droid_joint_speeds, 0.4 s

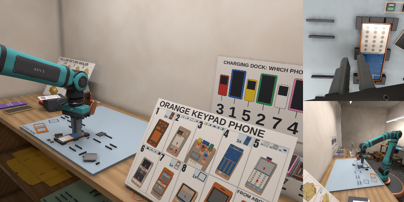R joints -8 -15 125 0 70 -5, 480 56 57, 0 0 -100, -21 98 0, 14. Base. Camera -113 -776 496, 77 57 -28, 61 -79 5

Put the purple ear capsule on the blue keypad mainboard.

[0.09, 0.13, -0.08, 0.00, -0.03, -0.67, 0.87, 0.000, 0.000, 0.000]
